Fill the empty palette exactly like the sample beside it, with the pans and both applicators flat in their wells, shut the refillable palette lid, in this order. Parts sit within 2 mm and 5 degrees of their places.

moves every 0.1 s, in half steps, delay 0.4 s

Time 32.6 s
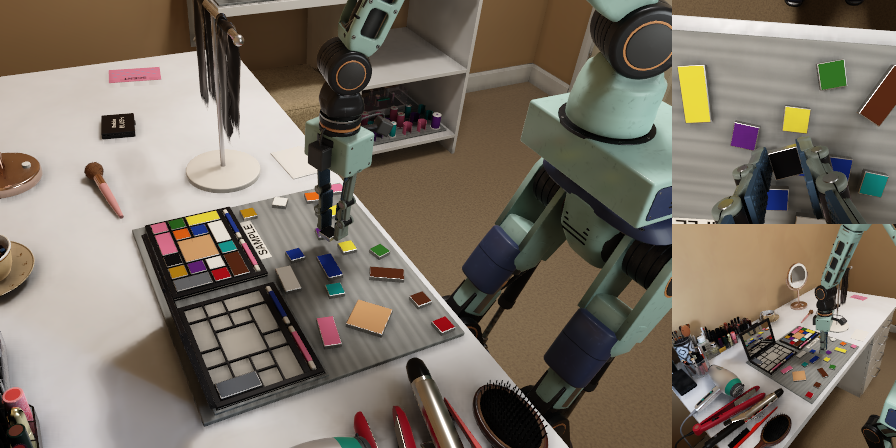C537 R505667463499600499568500426026e547522474

R440500402500514502500
R440500402500514502500
R440502404500514502500
R438502404498514502500
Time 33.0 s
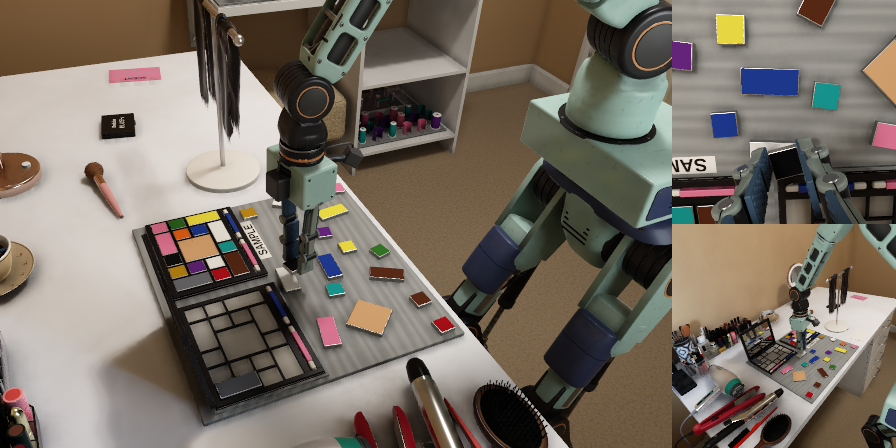C537 R491667441499600499559500419026e543531460

R444504413498512502500
R454506427500512502500
R468510450500510502500
R480514472
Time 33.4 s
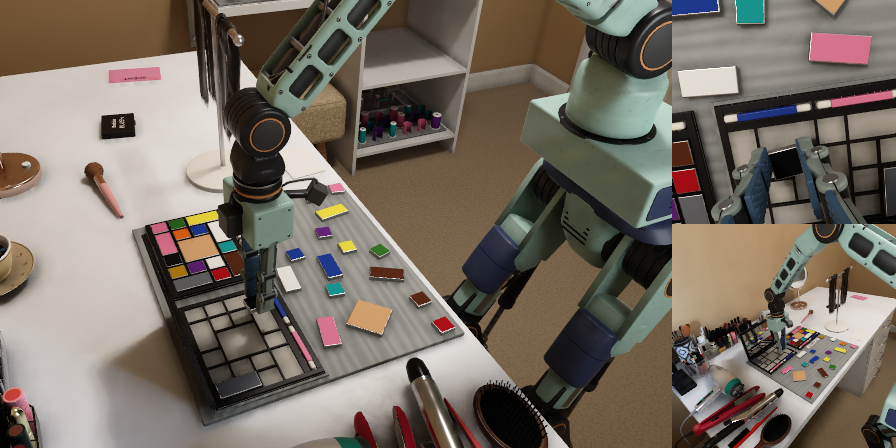C537 R477668419499600500550500413026e538544448

R490512488498502502500
hold
hold
hold
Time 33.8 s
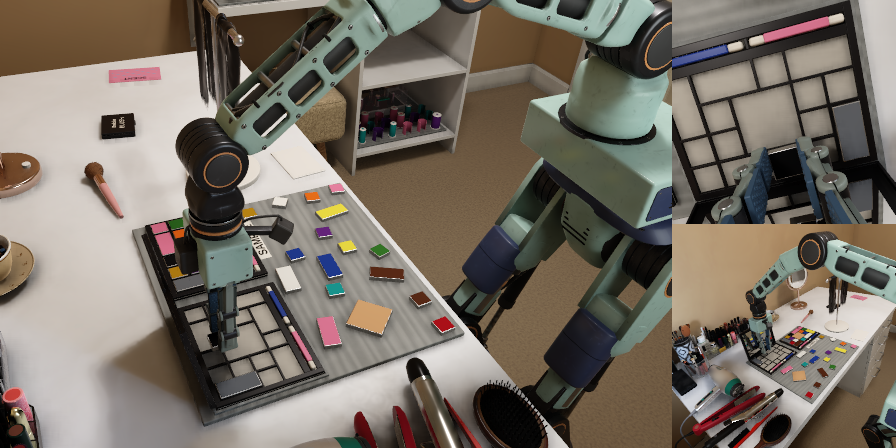C537 R468669405499600500543501410026e536556441

hold
R500508500502502498500
R502516500
R500518500
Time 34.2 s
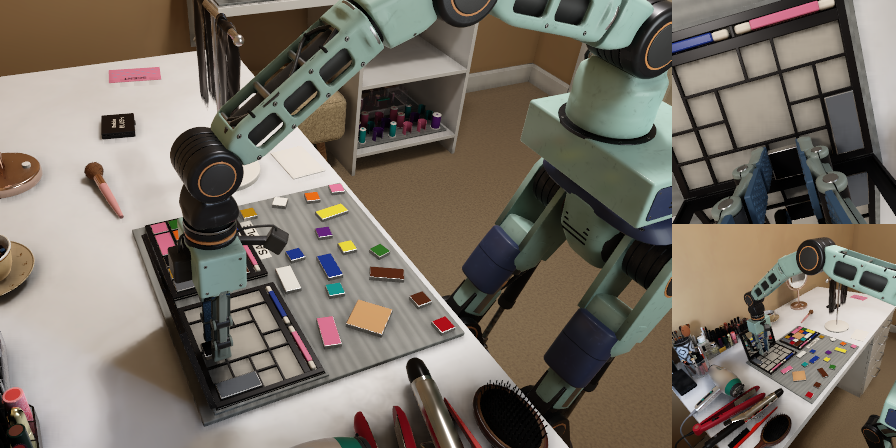C537 R468671405498600499543500409026e536557441

R500512500
R500508500
R500506500
R500504500
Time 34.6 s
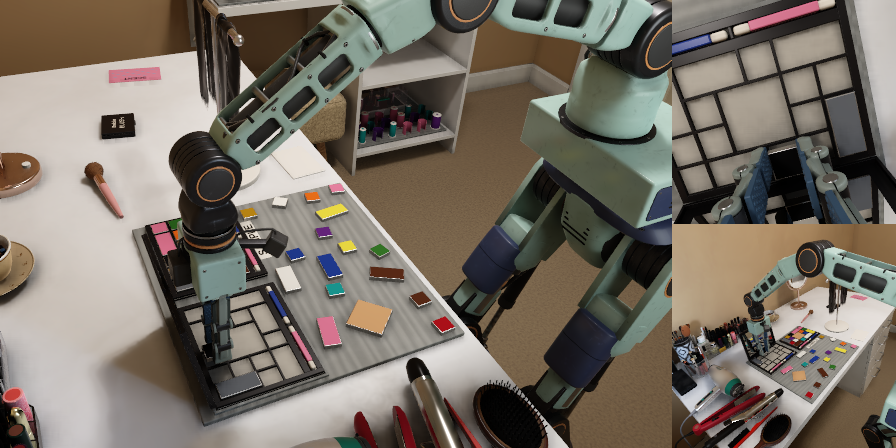C537 R468673405499600500542501409026e535559440

hold
hold
hold
R500500500500500498511
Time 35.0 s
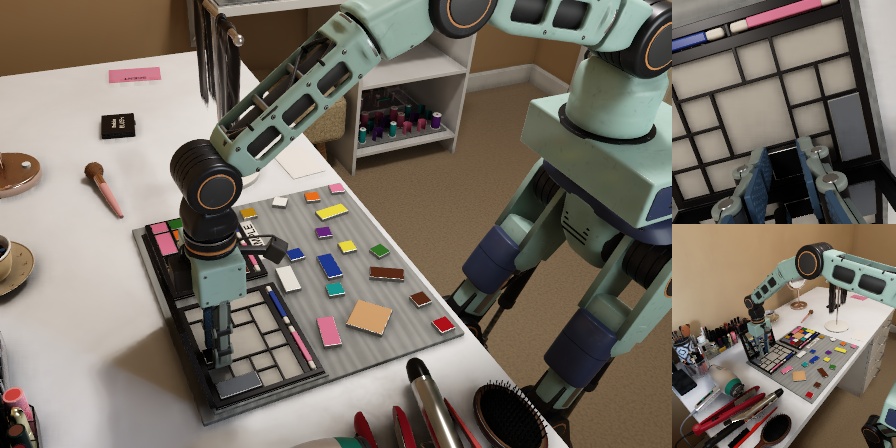C537 R468675405499600500542501409026e535560440

hold
R500500500
hold
R500492500
R500480502
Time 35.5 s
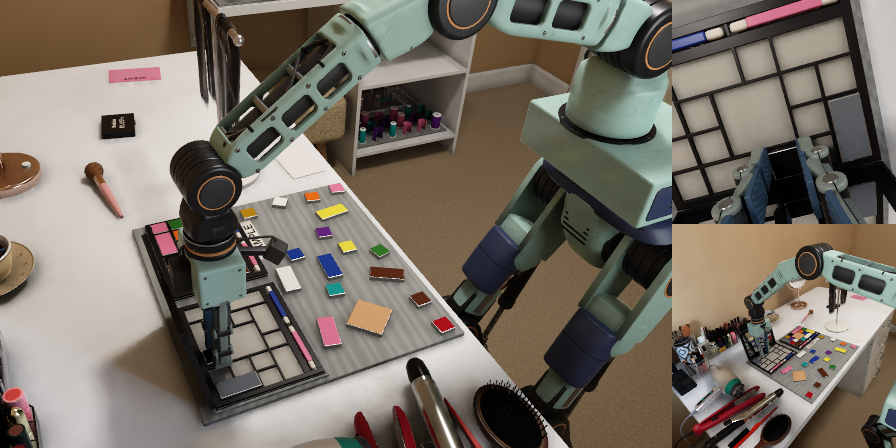C537 R468675405500600500542500409029e535561440

R505470515
R516472537500502500500
R524476563e509434540
R536484587500504500500e509428554
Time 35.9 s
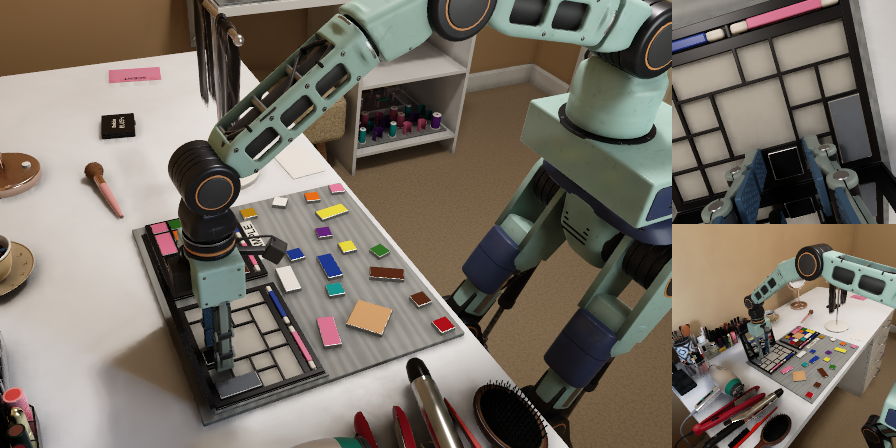C537 R468673405500600500542500409037e535559440

R541492603500506500500e512430557
R544498607
R542500607500504498500
R542500607500506498500
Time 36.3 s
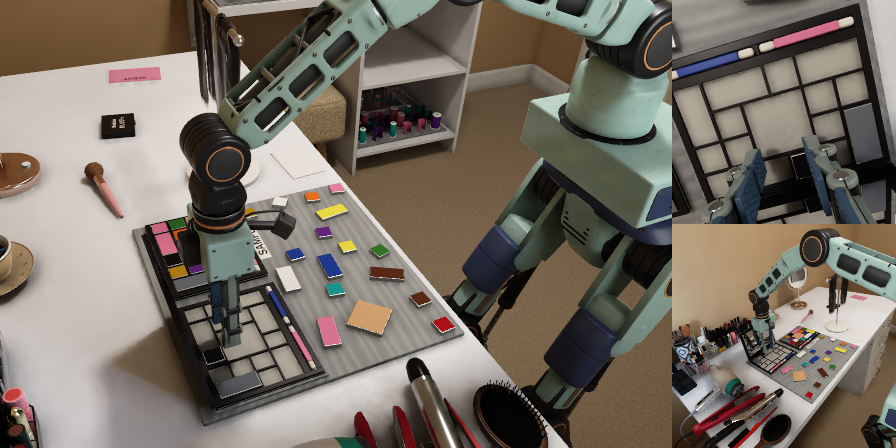C537 R472668415499600500541500409037e537546448

R543500605500506500500
R545500605
R543500605500504498500
R542500607500506498500
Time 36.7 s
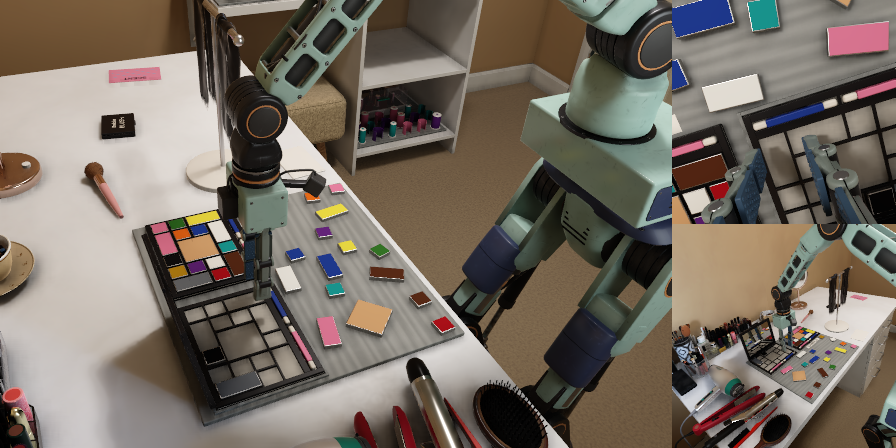C537 R481667439499600500537500407037e541533461

R542500607502506500500
R543500605502504500500
R543502605500504498500
R542502607500506498500
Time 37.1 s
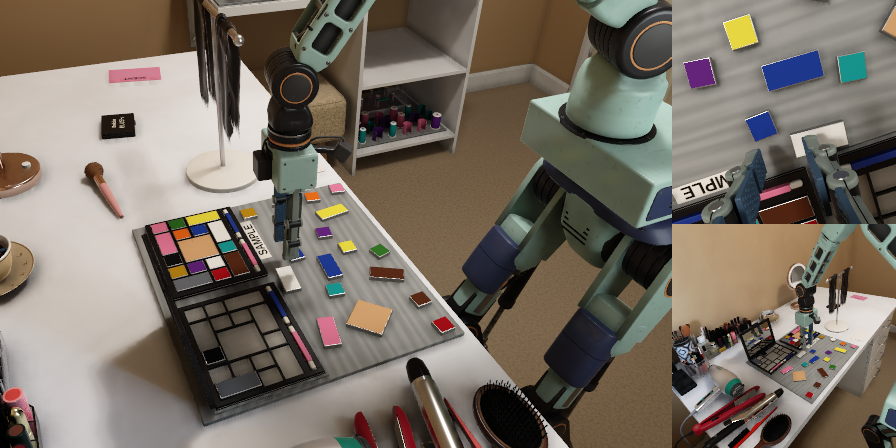C537 R491667462499600499534500406037e544526474

R542500607
R544500607502504500500
R538502594500506500500
R531506577
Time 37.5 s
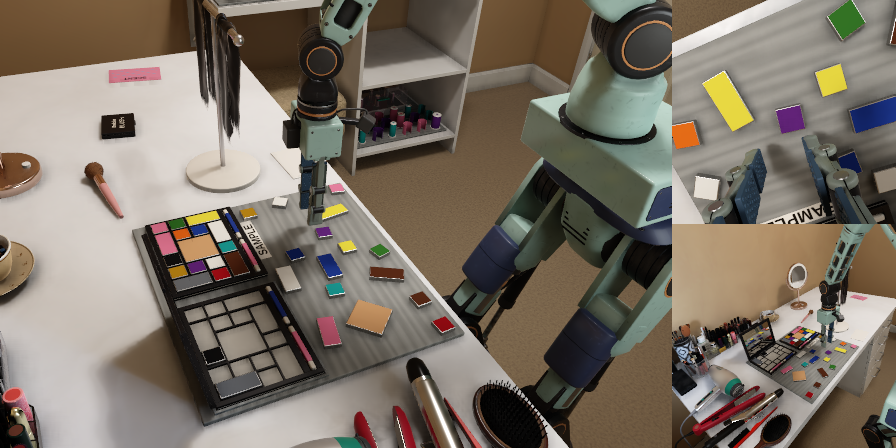C537 R501667485498600499530500405037e548522488

R521508554502504500500
R513510533
R507508516
hold
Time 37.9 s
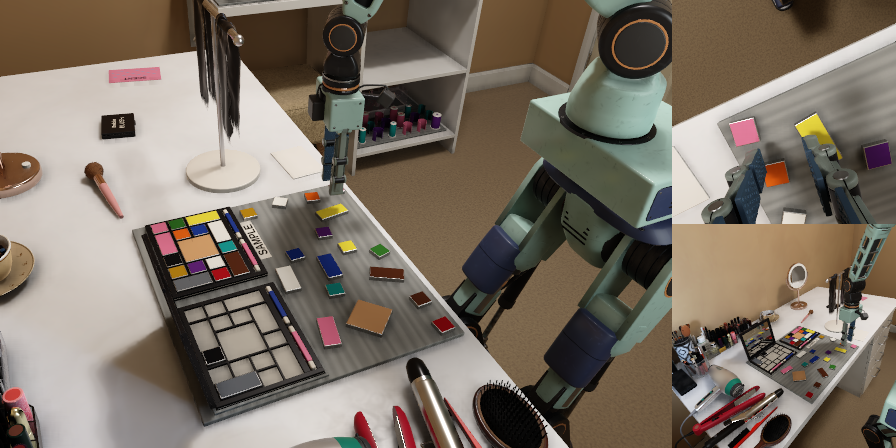C537 R510668507498600499526500403037e553521501

hold
hold
R500514500
R500526500500500498500
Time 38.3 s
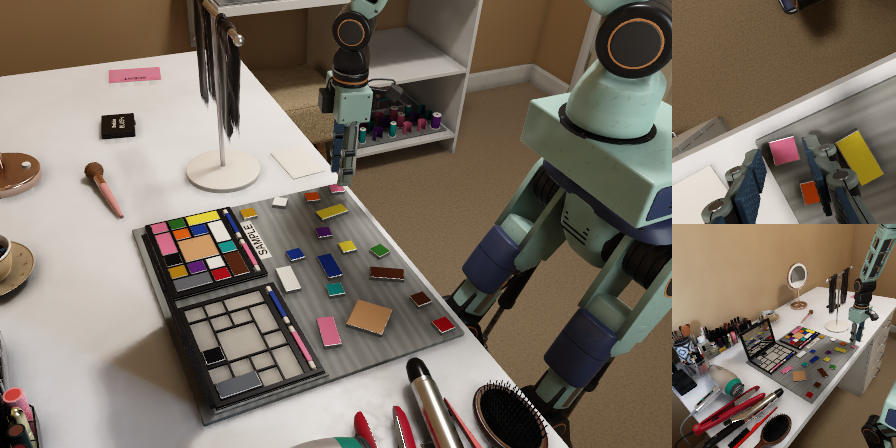C537 R513669513498600500525500403037e553521504

R500528500
R500520500
R500514500
R500510500
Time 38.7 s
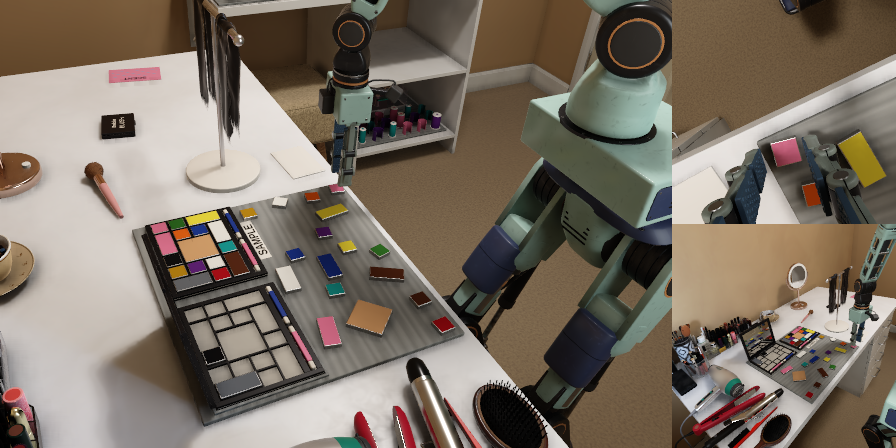C537 R513671513498600500525501403037e551523504

hold
hold
hold
R500500500500500500486
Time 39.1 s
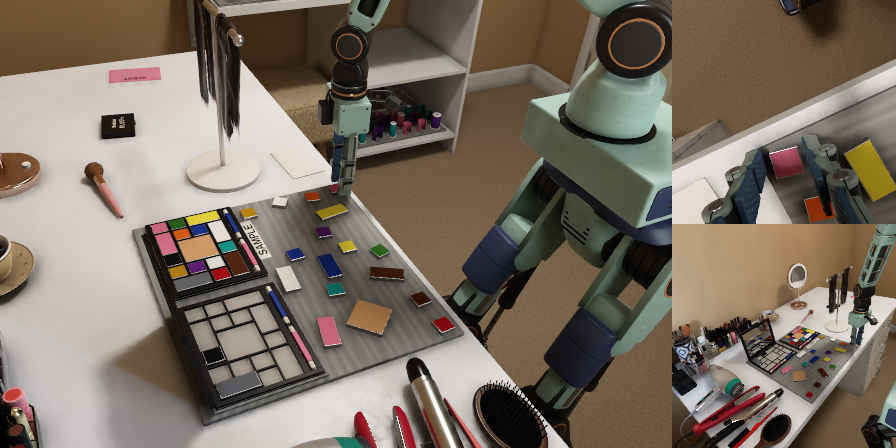C537 R513676513499600500525500403037e549526504

hold
hold
hold
hold
hold
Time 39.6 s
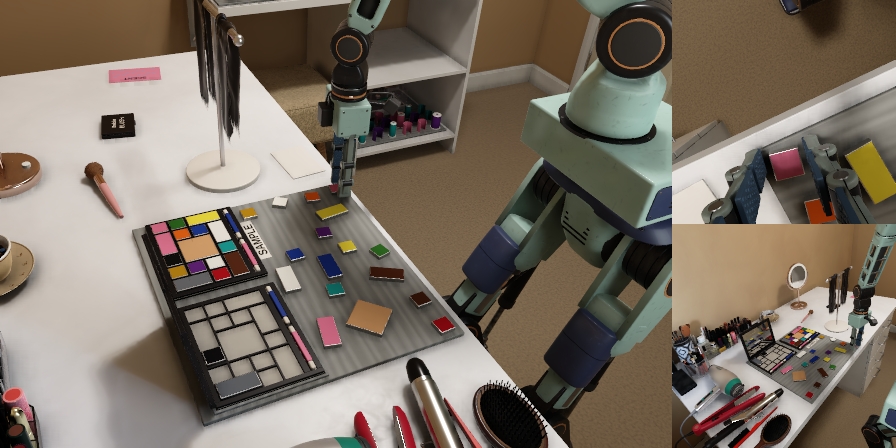C537 R513676513499600500525500403034e549526504

R500492500500500500496
R500480500
R492470488
R481466468
R465470445500496500500
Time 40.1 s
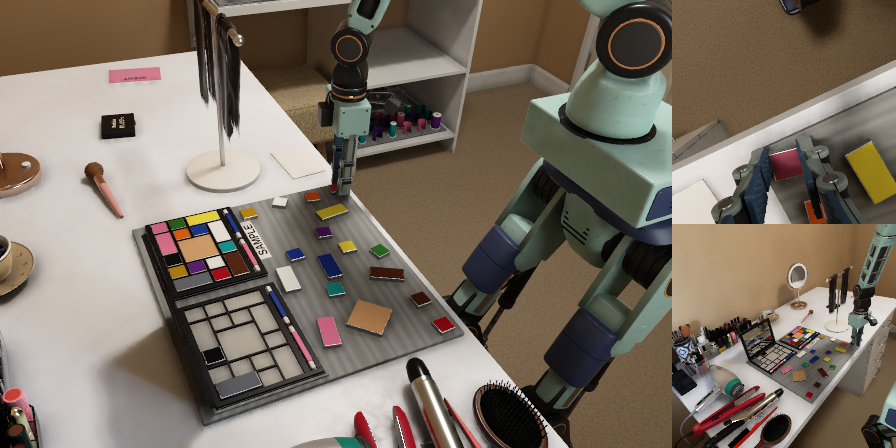C537 R513676513499600500525500403026e549526504

R451480420500494500500
R442490405500494500500
R440498400500494500500
R440500402
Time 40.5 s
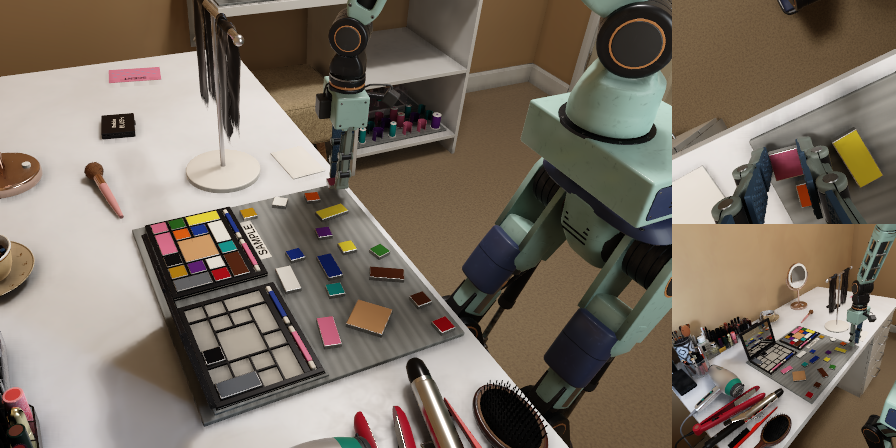C537 R510669509499600500525501403026e551522499

R440500402498496500500
R442500403498494500500
R442502405500494502500
R440502402500494502500
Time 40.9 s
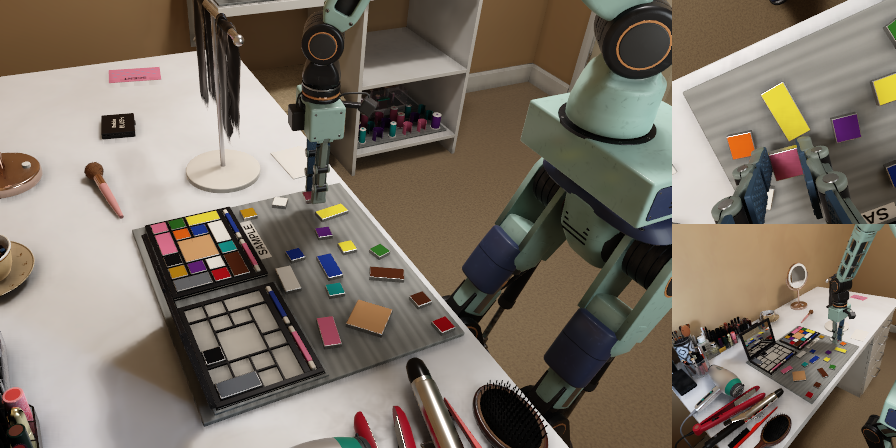C537 R497667488499600500530501405026e545525485

R440500402500494502500
R440500402500494502500
R442500403500494502500
R442502405498494500500
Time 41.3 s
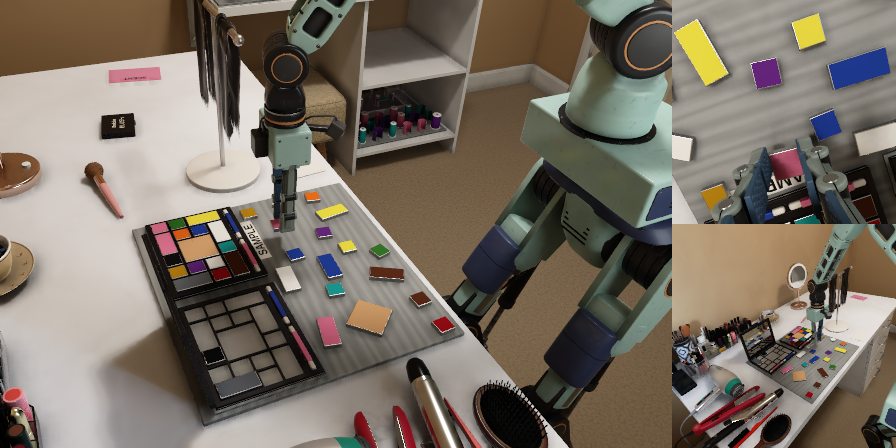C537 R484667467499600500534500406026e540532473

R440502404498494500500
R446506411500496502500
R457508430499496504500
R470508452
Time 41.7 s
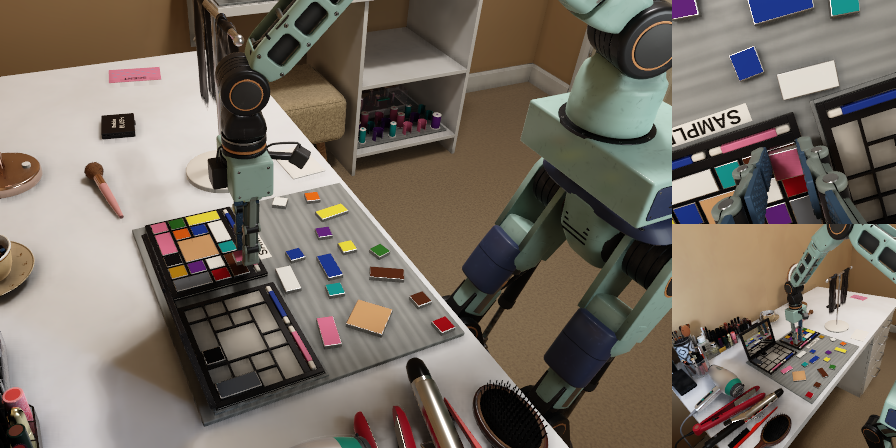C537 R471668445499600500538501407026e535543462

R482512475498498502500
R492512488
R497506495500498500500
hold
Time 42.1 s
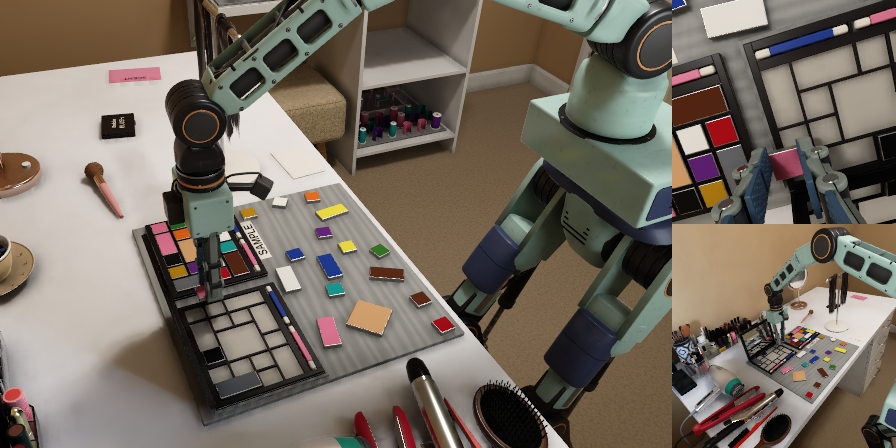C537 R460669428499600500541501409026e531556454

hold
hold
R500508502
R500516500
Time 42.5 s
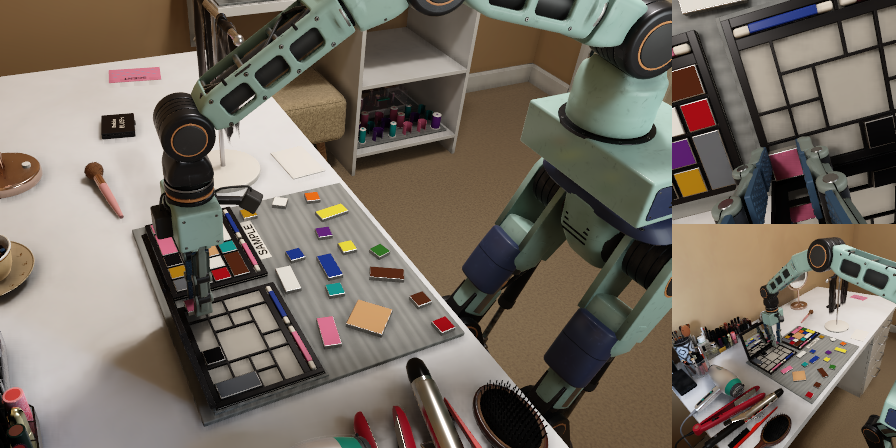C537 R458671425499600500542500409026e531559453

R500516500
R500512500
R500508500
R498506500
hold
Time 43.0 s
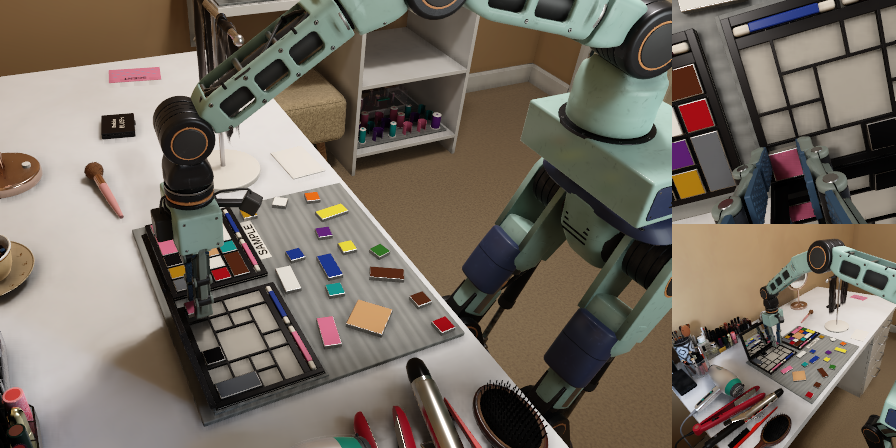C537 R458673426499600500542500409026e530560453

R500500500
hold
hold
R500500500500500500540
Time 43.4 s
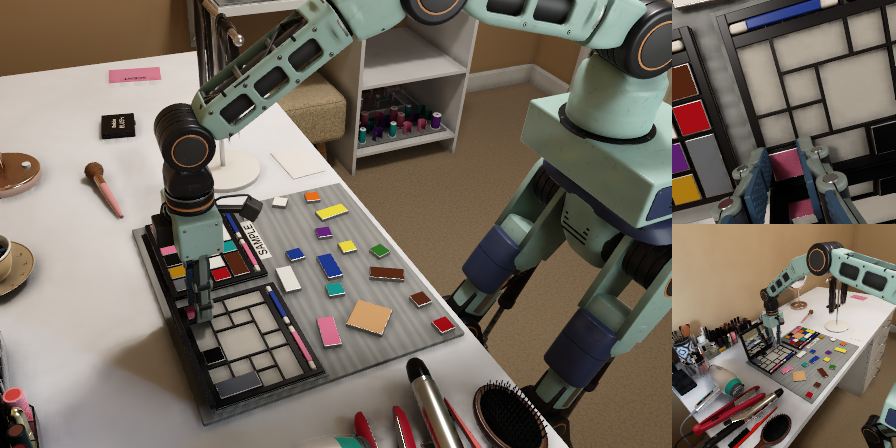C537 R458675426499600500542500409026e530562453

R500500500500500500540
R500500500500500500540
R500500500500500500533
hold
hold
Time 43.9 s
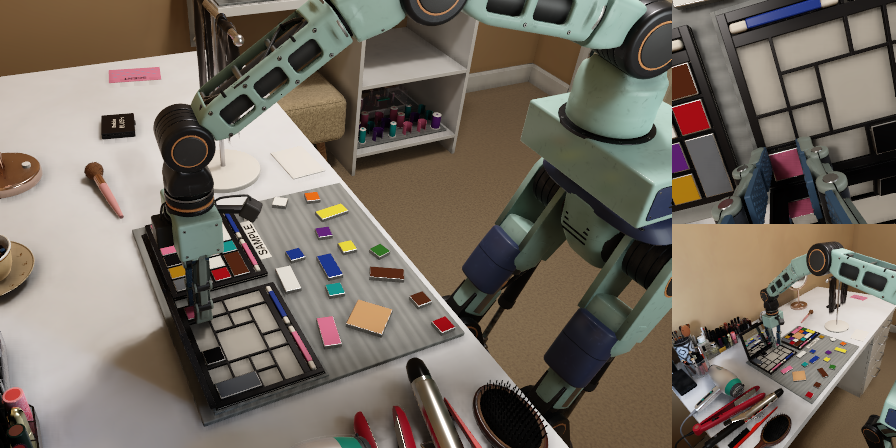C537 R458675426499600500542500409031e530561453

hold
hold
R500494500
R502480500
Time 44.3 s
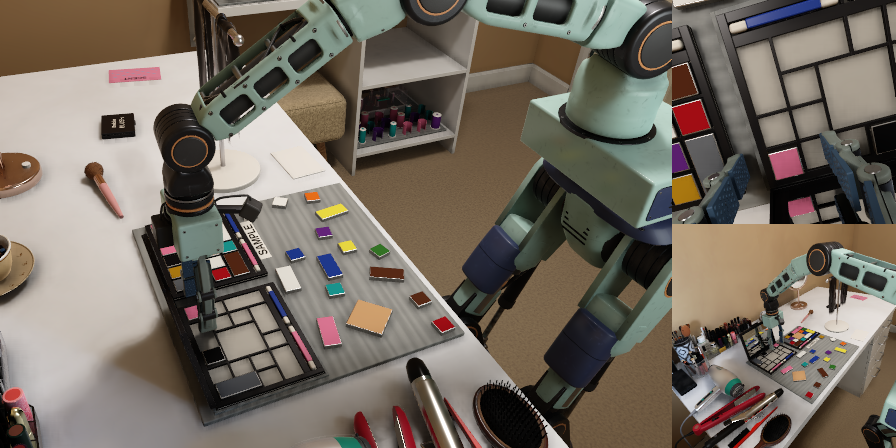C537 R458675426499600500542500409069e530561453

R516470501500494500500
R538470501500486500500
R565478501500478500500
R591486502500470498500
R607492502502466498500
